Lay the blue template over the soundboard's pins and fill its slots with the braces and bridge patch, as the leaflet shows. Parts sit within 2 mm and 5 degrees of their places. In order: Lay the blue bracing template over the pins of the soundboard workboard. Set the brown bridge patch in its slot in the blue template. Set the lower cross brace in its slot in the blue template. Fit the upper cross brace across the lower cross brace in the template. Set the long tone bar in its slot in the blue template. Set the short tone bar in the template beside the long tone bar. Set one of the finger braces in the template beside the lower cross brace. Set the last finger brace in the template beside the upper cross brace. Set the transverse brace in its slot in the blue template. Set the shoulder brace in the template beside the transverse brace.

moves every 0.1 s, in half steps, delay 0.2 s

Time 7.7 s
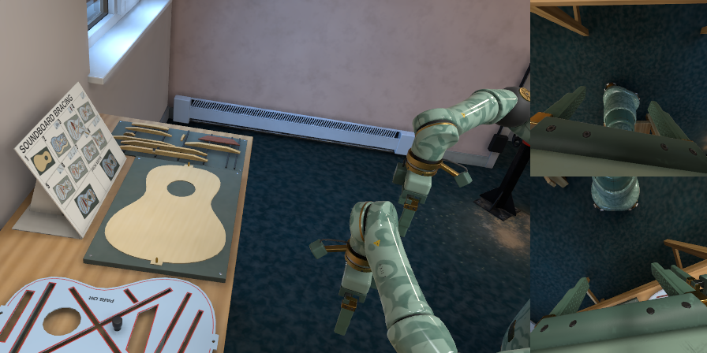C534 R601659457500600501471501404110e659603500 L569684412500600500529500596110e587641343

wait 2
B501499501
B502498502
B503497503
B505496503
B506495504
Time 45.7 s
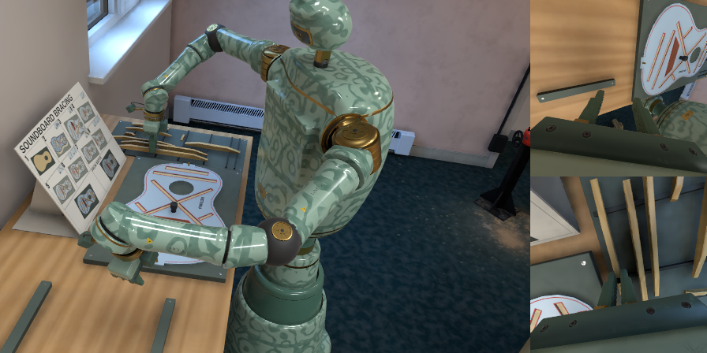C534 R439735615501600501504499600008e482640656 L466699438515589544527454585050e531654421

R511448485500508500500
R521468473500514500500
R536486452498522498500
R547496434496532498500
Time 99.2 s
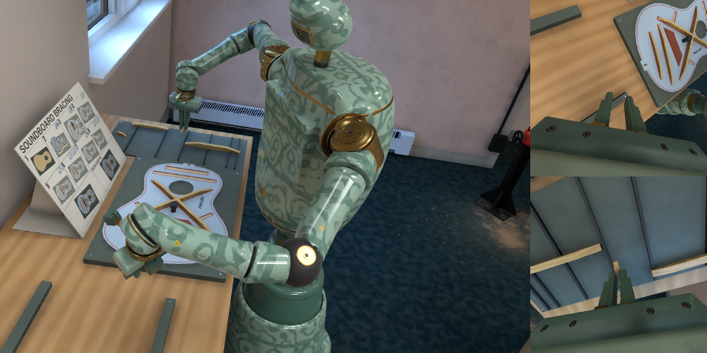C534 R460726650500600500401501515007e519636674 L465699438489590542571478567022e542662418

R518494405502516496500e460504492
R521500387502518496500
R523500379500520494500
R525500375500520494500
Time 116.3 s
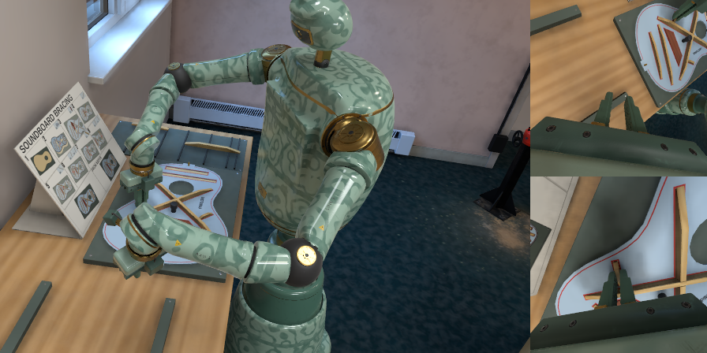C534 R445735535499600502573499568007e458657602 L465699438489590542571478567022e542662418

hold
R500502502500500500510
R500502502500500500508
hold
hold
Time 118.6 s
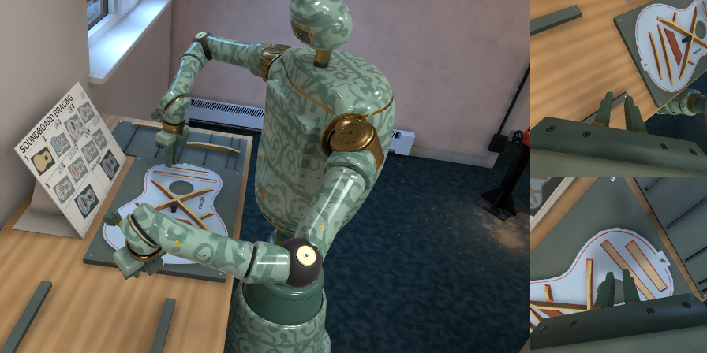C534 R461724586500600500543500590015e481643655 L465699438489590542571478567022e542662418

R537498620500474498500
R537498618500476498500
R535498613502476500500e610472545
R531498603502478500500e597478528
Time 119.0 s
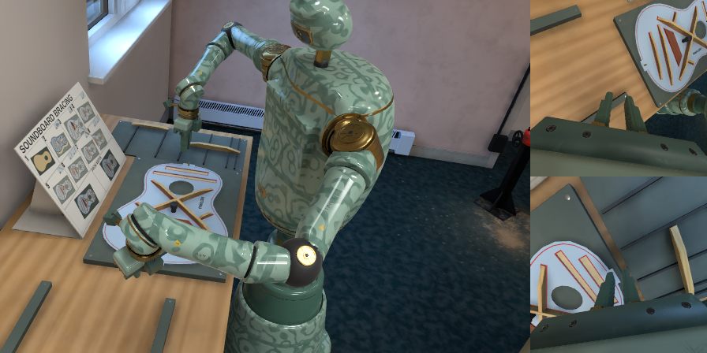C534 R469724609500600500527500596015e499638667 L465699438489590542571478567022e542662418

R526500581500482498500e579482519
R521500565500486498500e556482510
R514498543500492500500
R507498526502496500500
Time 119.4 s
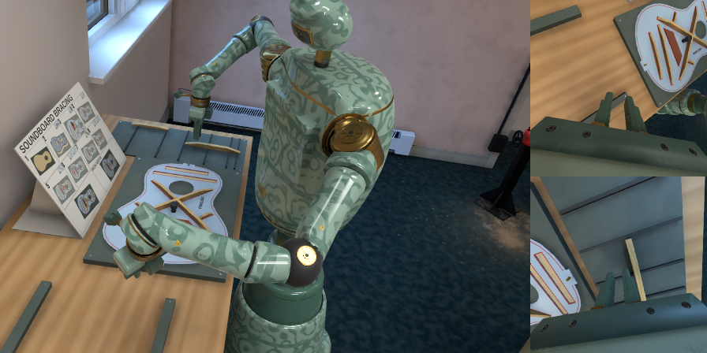C534 R476724632501600499510501599015e523631674 L465699438489590542571478567022e542663418

R503500512502498500500
R500500504
hold
hold
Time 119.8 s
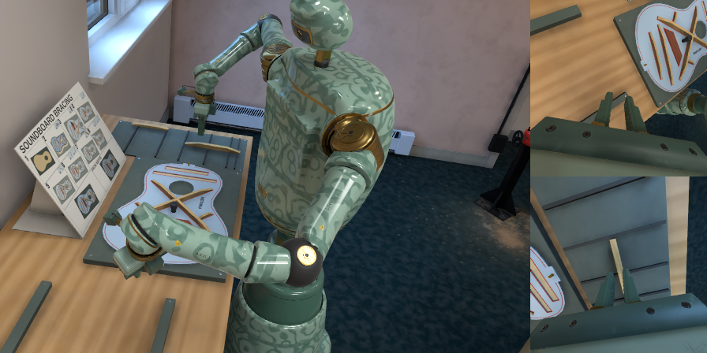C534 R478724637501600500507500600015e525630674 L465699438489590542571478567022e542662418

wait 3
R512504499500500500508
R526512499
R544522498
R556532498
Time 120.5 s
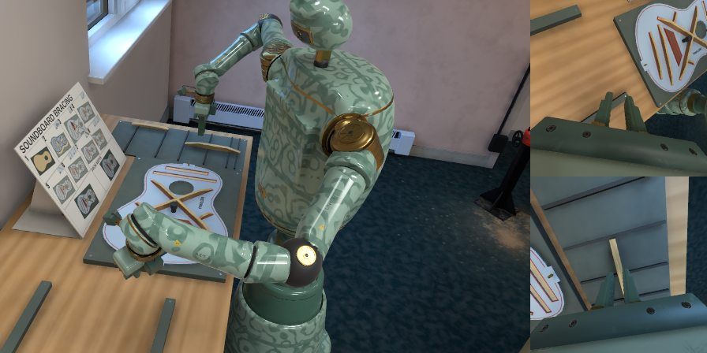C534 R479724637501600500507500600023e526630674 L465699438489590542571478567022e542662418

R548538498
R528538499
R512532499
R504524502
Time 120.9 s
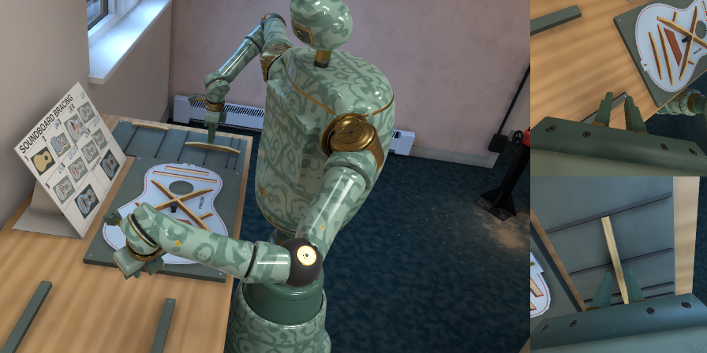C534 R489731636501600500507500600023e527630675 L465699438489590542571478567022e542662418

hold
R500502500
hold
hold
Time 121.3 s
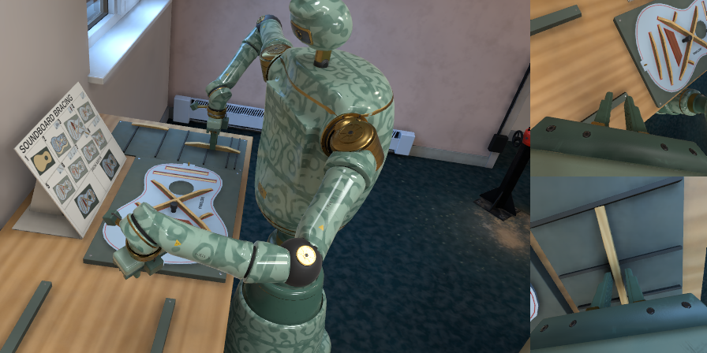C534 R490736636501600500507500600023e525631674 L465699438489590542571478567022e542662418

hold
hold
hold
R500500500500500500477
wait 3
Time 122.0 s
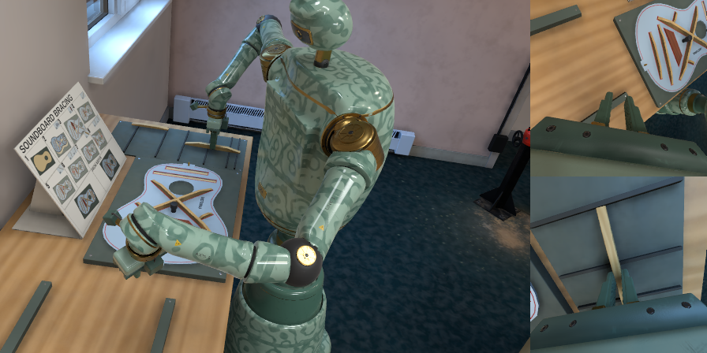C534 R490736636501600500507500600012e525631674 L465699438489590542571478567022e542662418

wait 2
R502486500e520498503
R502468500
R500448498
R498438494
R489452478
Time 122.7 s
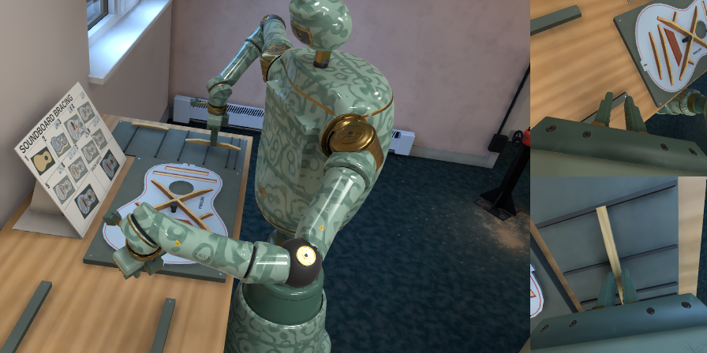C534 R490729636501600500507500600012e530629675 L465699438489590542571478567022e542663418

R476472457498500498500
R459488428496498498500
R448496404494498498500
R447498388492498498500
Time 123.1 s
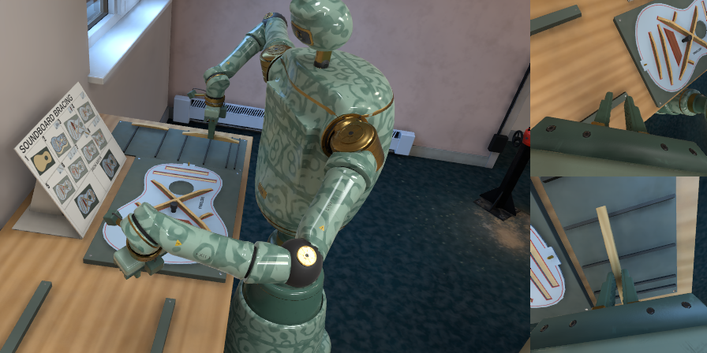C534 R485722627502600499507501600012e524630674 L465699438489590542571478567022e542663418

R453498382492498498500
R465498379492498500500
R479498377492498500500
R489500384492498498500e399522434
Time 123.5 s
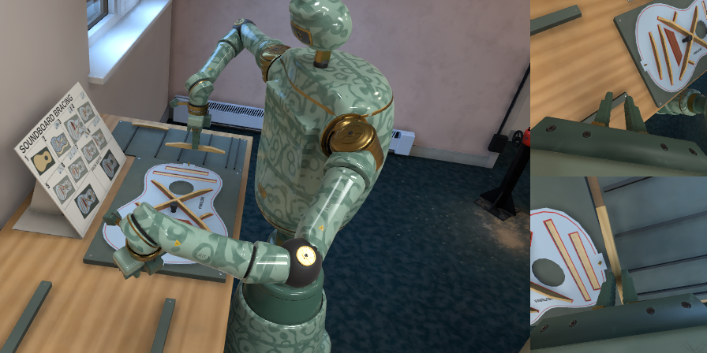C534 R475722606503600494505505600012e505636670 L465699438489590541571478567022e542663418

R496504402494500498500e417518438
R499518430496500500500
R502532456496500500500
R501532480
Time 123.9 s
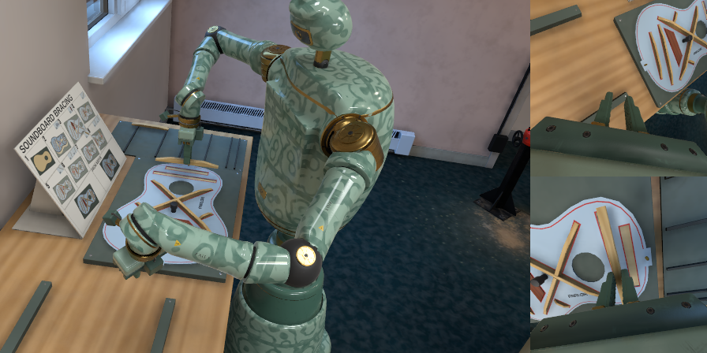C534 R472724582504599491505509599012e480643654 L465699438489590542571478567022e542663418

R500524496
R500512502
hold
hold
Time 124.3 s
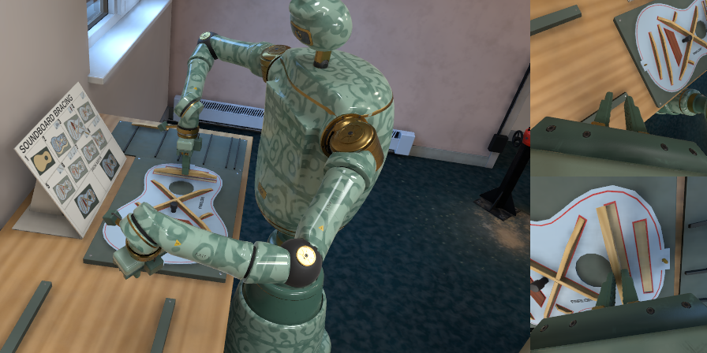C534 R472729579504599489505511599012e478646651 L465699438489590542571478567022e542663418

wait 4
R500506508
R501512514
R501512512500500498500
R500508506
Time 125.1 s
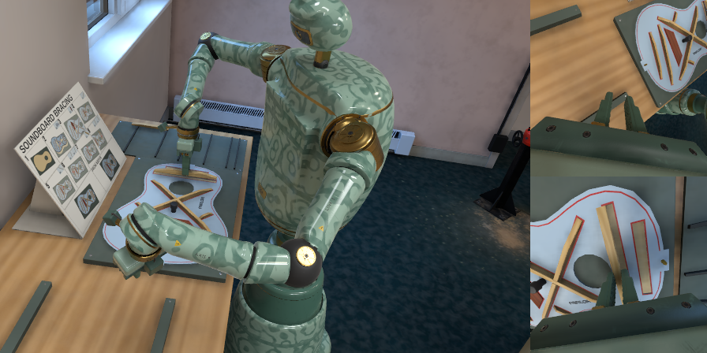C534 R472730580504599489505511599012e478646652 L465699438489590542571478567022e542663418

R500504502
R500502500500498498500
R500502502
R498500504502500500500
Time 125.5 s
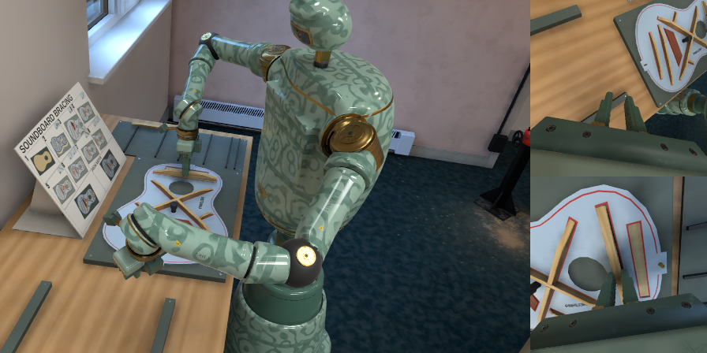C534 R472732581506599489504511599012e479647652 L465699438489590542571478567022e542663418

R498502504512500499500
R496502498520500499500
R496502498516500501500
R498504498506500504500
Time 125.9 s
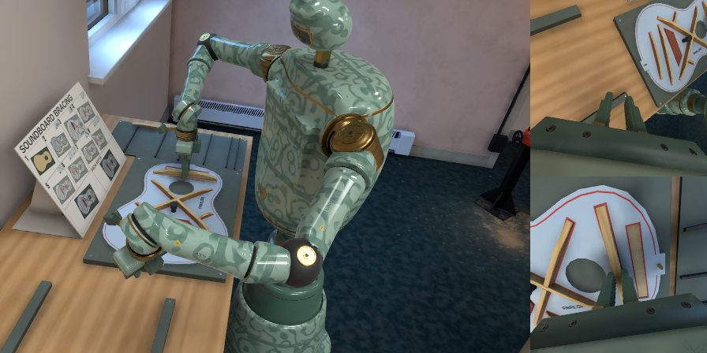C534 R472733582506600497504503600012e476647649 L465699438489590542571478567022e542663418

R500506500500500506500
R502506500500500506500
R502504500500500504500
R502502500500500502500
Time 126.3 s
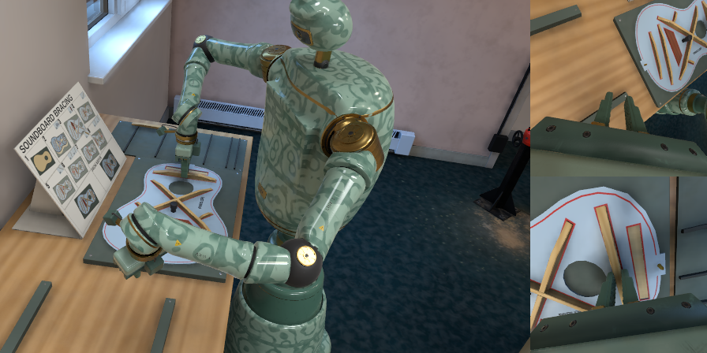C534 R471734582502600500504500600012e474648647 L465699438489590542571478567022e542663418

hold
R504500500
hold
hold
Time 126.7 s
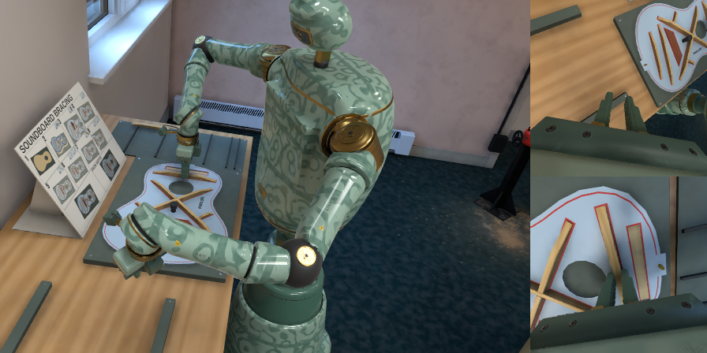C534 R472734582501600500504500600012e474648647 L465699438489590542571478567022e542663418

hold
R502500500500500500510
R500500500500500500508
hold
hold
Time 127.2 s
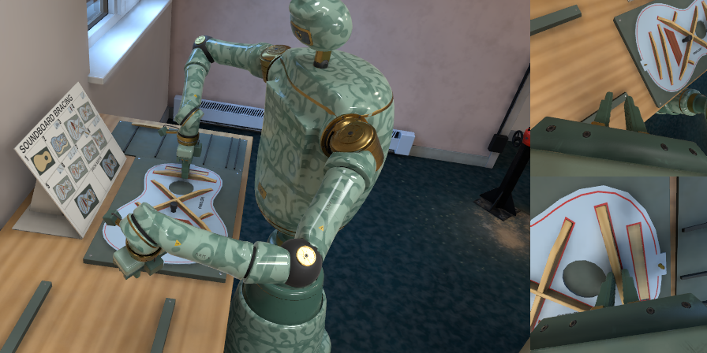C534 R472734582501600500504500600021e474648647 L465699438489590542571478567022e542663418

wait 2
R502486500
R500472502
R498458504
R494454510
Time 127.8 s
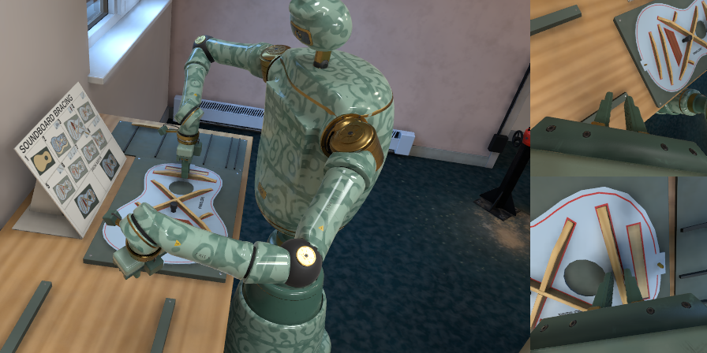C534 R472731582501600500504500600020e475647648 L465699438489590542571478567022e542663418

R483468529
R470486551
R455496574
R444498595
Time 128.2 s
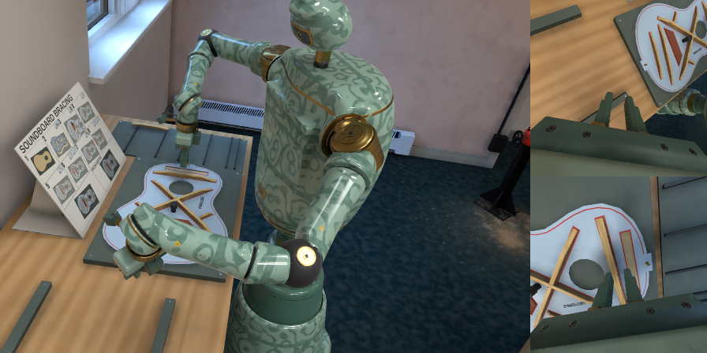C534 R468725588501600500504500600020e480643654 L465699438489590542571478567022e542663418

R438500603
R437500605
R435500605
R437500605
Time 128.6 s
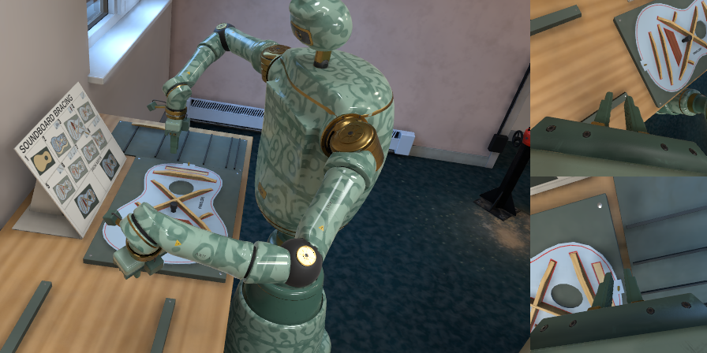C534 R455725609502600499504500600020e492639663 L465699438489590542571478567022e542663418

R437498605
R437498605
R437498605
R437500605
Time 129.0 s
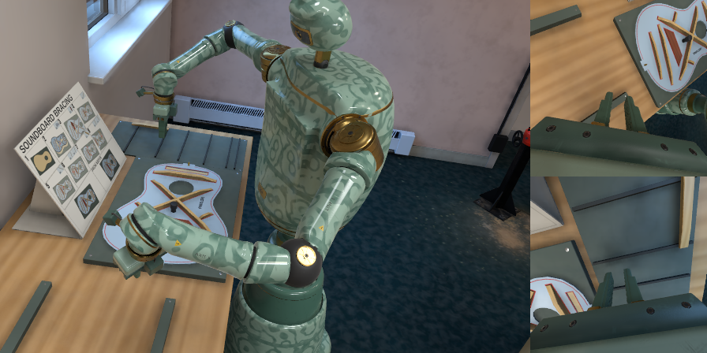C534 R442725632502600499504500600020e496638666 L465699438489590542571478567022e542663418

R440500597
R448500586
R457500570e475500485
R466500554e475498483
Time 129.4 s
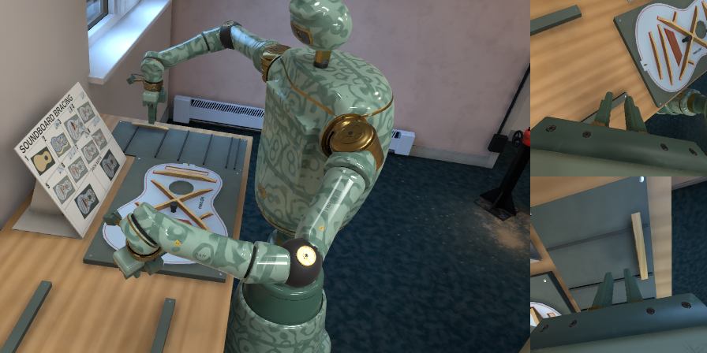C534 R430725651502600499504500600020e494638665 L465699438489590542571478567022e542663418

R477500533
R489504517
R496504506500500502500
hold
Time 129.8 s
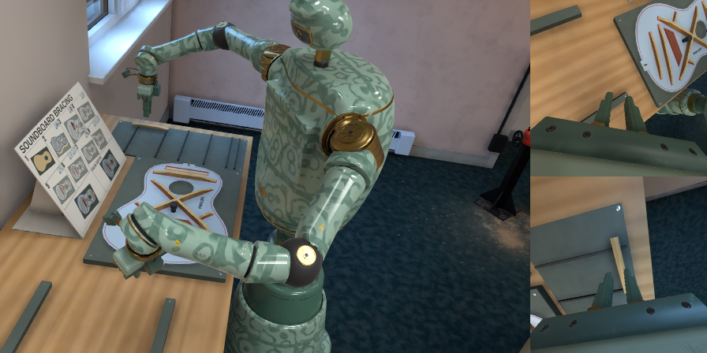C534 R424725661502600500504500600020e489639662 L465699438489590542571478567022e542662418

hold
hold
hold
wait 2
R508510502500500500506
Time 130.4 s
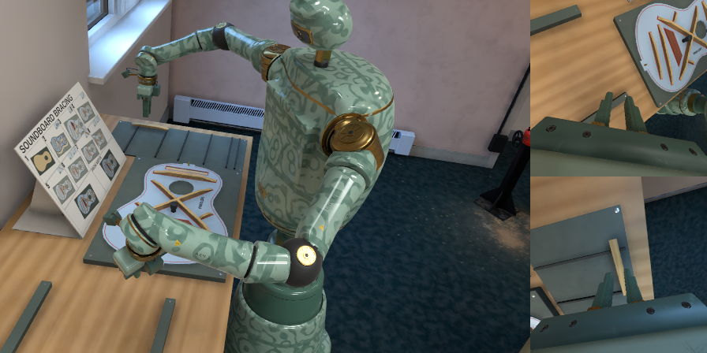C534 R424726662501600500504500600020e489639661 L465699438489590542571478567022e542662418

R516524501
R518538501502500500500
R516544499
R510538500
R504526500
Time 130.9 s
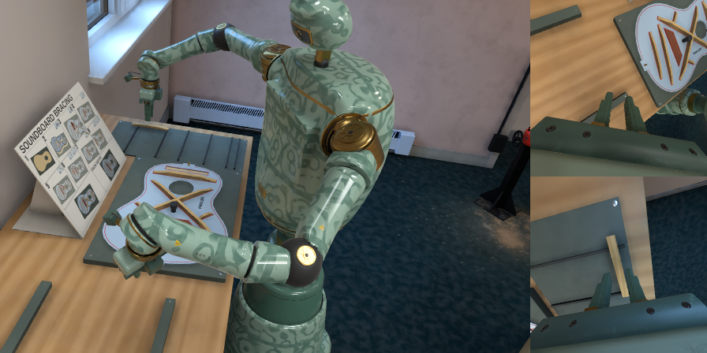C534 R427732662501600501504499600026e489641661 L465699438489590542571478567022e542662418

R502512502
hold
hold
hold
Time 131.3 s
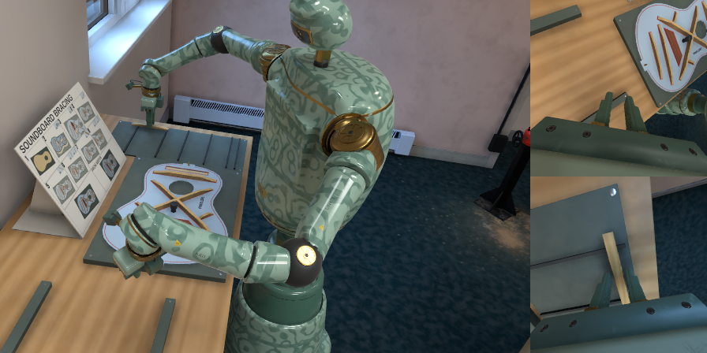C534 R428737662501600501504499600026e488642660 L465699438489590542571478567022e542662418

R500500500
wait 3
R502498500500500500474
hold
hold
R500500500
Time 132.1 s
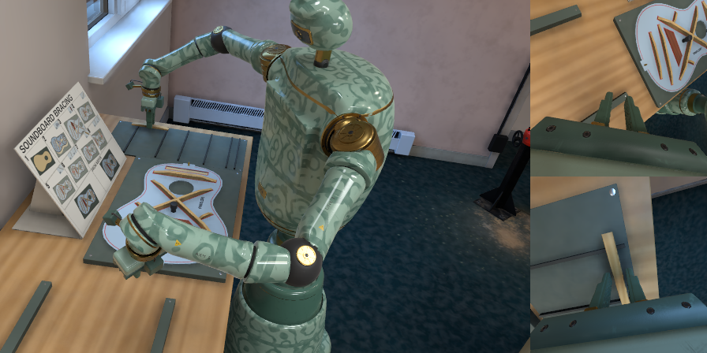C534 R428737662501600501504499600015e488642660 L465699438489590542571478567022e542662418

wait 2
R500486500
R500470500
R502450500
R506438496
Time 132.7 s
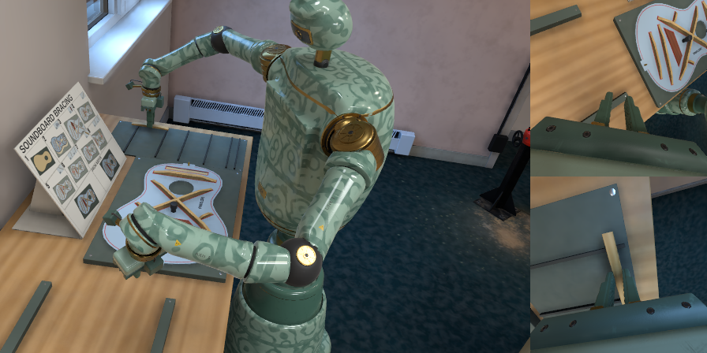C534 R428735662501600501504499600015e489641661 L464699438489590542571478567022e542662418

R515450479
R526470459498500498500
R541486432
R554496414496500498500
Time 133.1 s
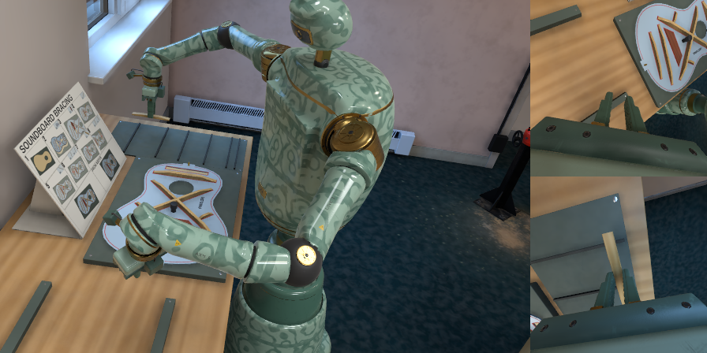C534 R429725660501600501505499600015e494638664 L465699438489590542571478567022e542662418

R566500401496500496500
R569500395494500496500
R569500391494500496500
R567500393494500496500
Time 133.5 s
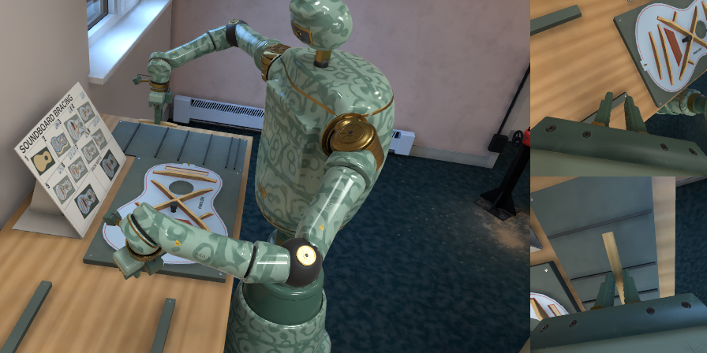C534 R441723640502600499505501600015e500636668 L465699438489590542571478567022e542662418

R567500393494500496500
R569502393
R569500393496500496500
R568500397496500496500
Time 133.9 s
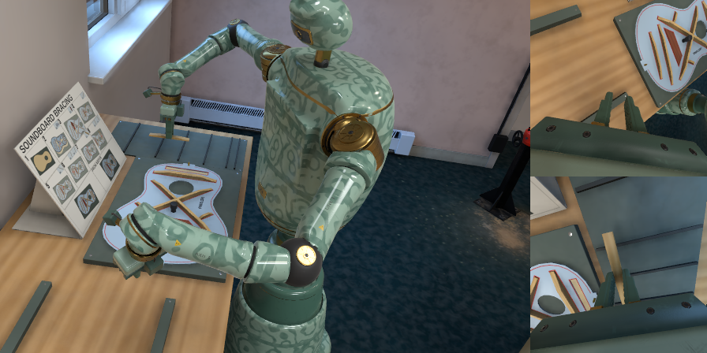C534 R455723616503600495505505600015e497637667 L465699438489590542571478567022e542662418

R560502405494500496500e453508472
R553506420
R535516442
R524532465498500498500
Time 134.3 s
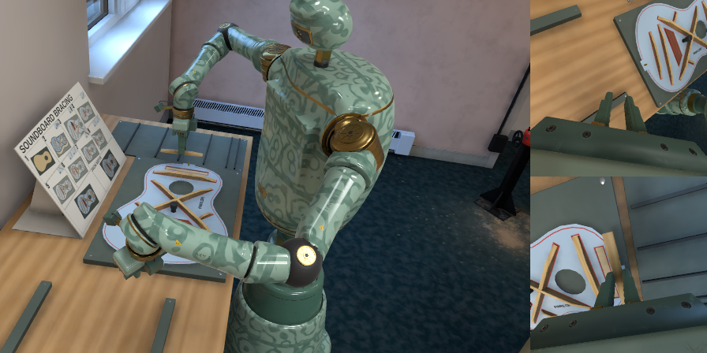C534 R467723597505600493505507600015e491639662 L465699438489590542571478567022e542663418

R513534483
R504524496
R500512500
hold
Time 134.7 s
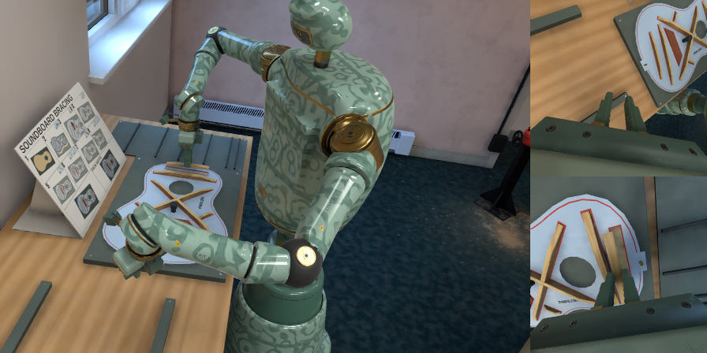C534 R473729588506599491505509599015e483643657 L465699438489590542571478567022e542663418

hold
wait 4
R500504508
R501510514
R501512512
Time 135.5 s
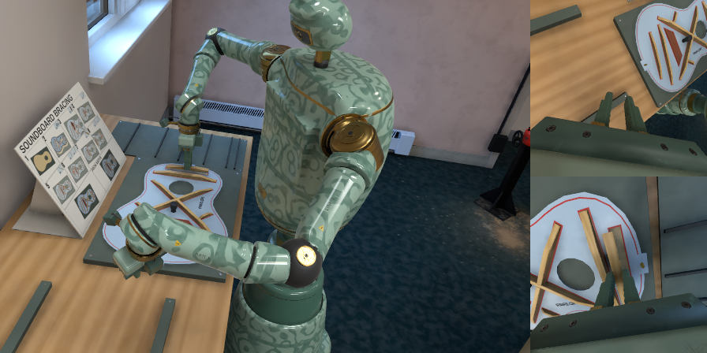C534 R473730589506599491505509599015e483643657 L465699438489590542571478567022e542663418

R498508506500500498500
R500506502
R500504500500500498500
R500502504
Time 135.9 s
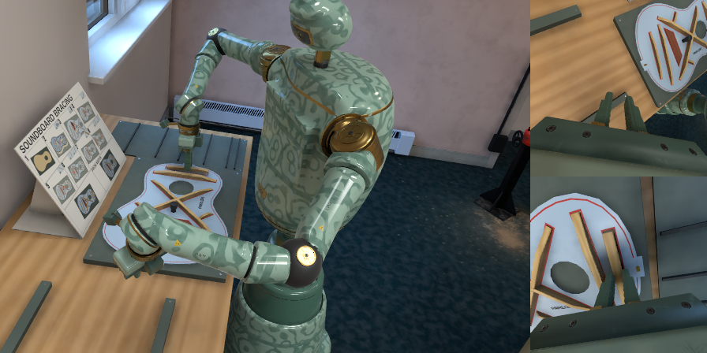C534 R472732591507599491505509599015e484643657 L465699438489590542571478567022e542663418

R500502504
R498502502510498500500
R496502500518498499500
R496504498514500501500
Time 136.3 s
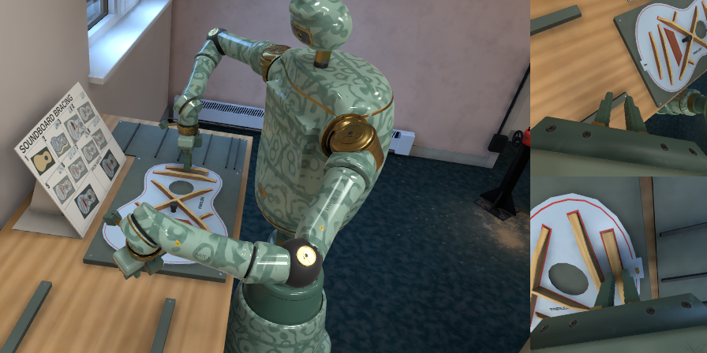C534 R472733591507599492505508600015e483644657 L465699438489590542571478567022e542663418

R498506498504500506500
R500506500500500508500
R500506500500500508500
R500504500500500506500
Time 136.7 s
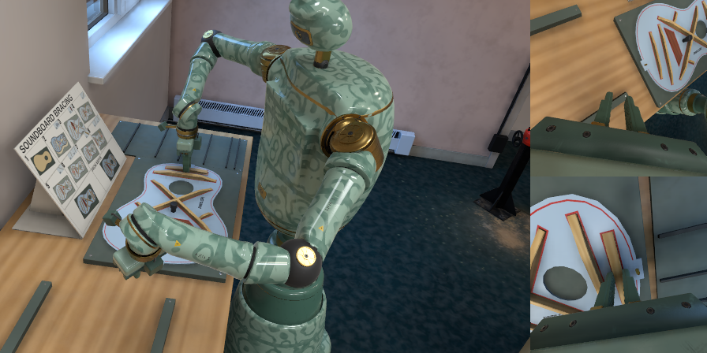C534 R472734591505600500505500600015e480645654 L465699438489590542571478567022e542663418

hold
R502502500
hold
hold
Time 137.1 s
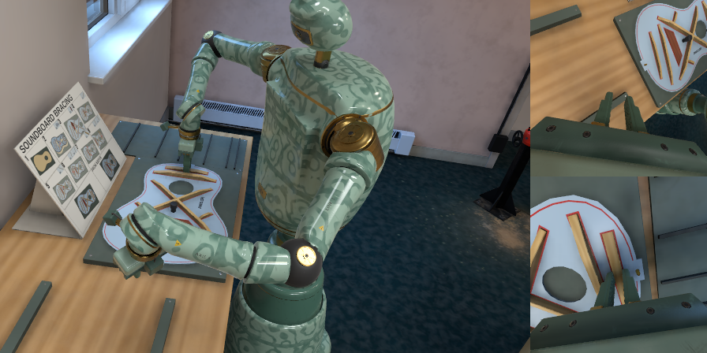C534 R472734591501600500505500600015e481645654 L465699438489590542571478567022e542663418

hold
hold
R500500500
hold
hold
hold
R500500500500500500510
R500500500500500500508
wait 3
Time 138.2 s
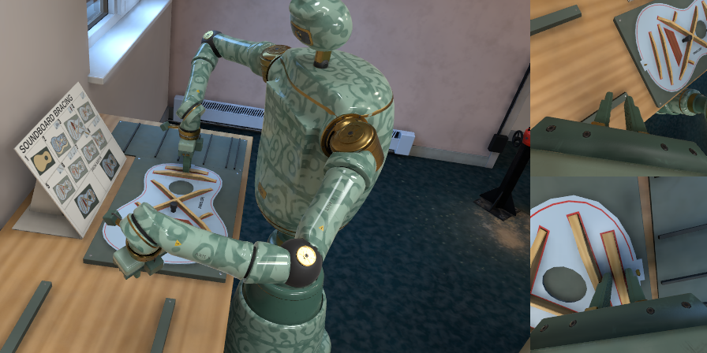C534 R472734591501600500505500600023e480645654 L465699438489590542571478567022e542663418

hold
R502486500
R500470500
R490448502
R478436507498500500500
R477442525492500498500
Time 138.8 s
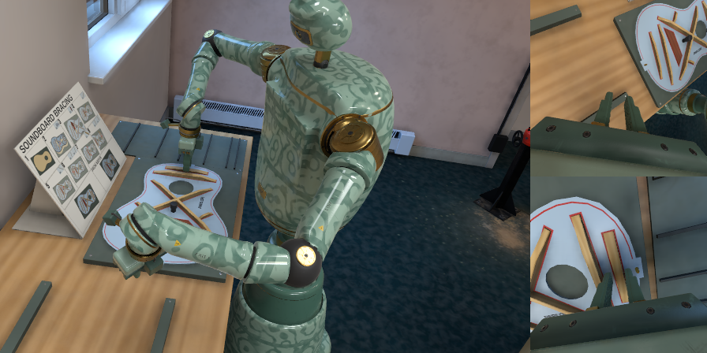C534 R472730591501600500505500600023e482643656 L465699438489590542571478567022e542663418

R480456547486500495500
R483462573478500491500
R482462591472500491500
R482462595470500491500
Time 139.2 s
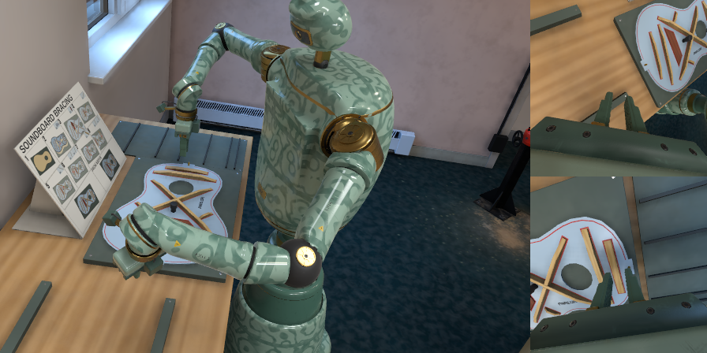C534 R467719598504600492505508600023e496638666 L465699438489590542571478567022e542663418

R484464589472500491500
R487470573476500493500e559496517
R489476559482500495500e540504510
R494484538488500497500
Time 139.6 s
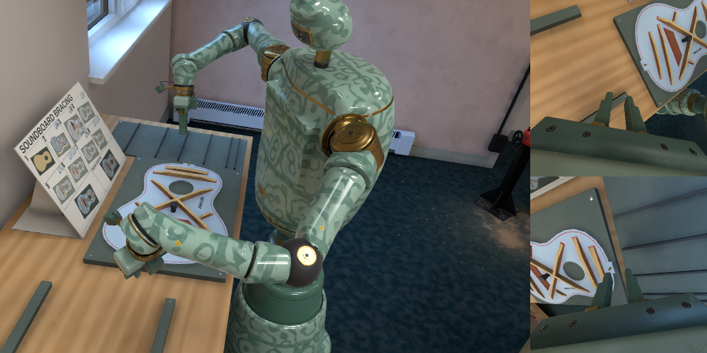C534 R463711618509595471507529596023e515635673 L465699438489590542571478567022e542663418

R497490524492500496500
R498494510
hold
R500500500
